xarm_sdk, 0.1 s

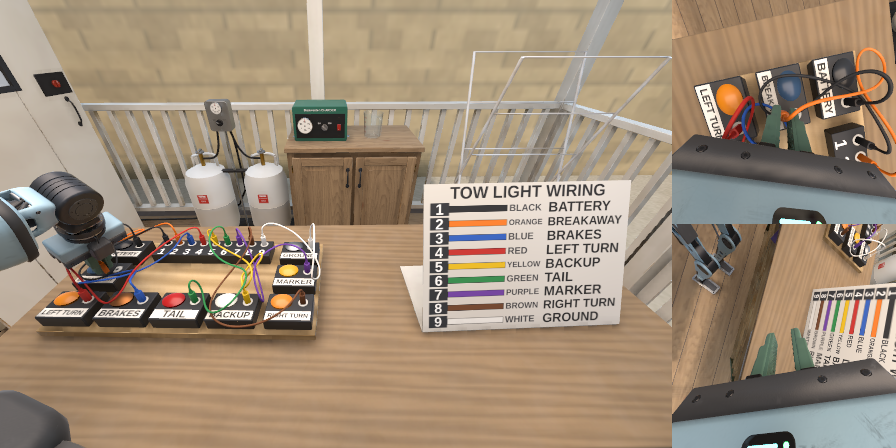R 420 -347 1112, 10 58 -81, 57 63 52, 21. L 438 652 943, 7 36 -93, 99 -16 1, 11. Base. Head 17 35. Camera 182 26 1363, 78 24 -58, 30 -96 0
right.set_servo_cartesian([420.3, -347.3, 1111.7, 147.1, -15.7, 147.5])
right.set_gripper_position(163)
left.set_servo_cartesian([437.6, 651.7, 943.0, 179.2, -21.7, 81.1])
left.set_gripper_position(83)
base.move(0.0, 0.0, 0.0)
head.move(17.2, 35.5)

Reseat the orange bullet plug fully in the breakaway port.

right.set_servo_cartesian([420.5, -347.0, 1111.8, 147.2, -15.7, 147.5])
left.set_servo_cartesian([451.1, 651.7, 944.0, 179.1, -21.8, 81.1])
left.set_gripper_position(0)
base.move(0.0, -0.2, 0.0)
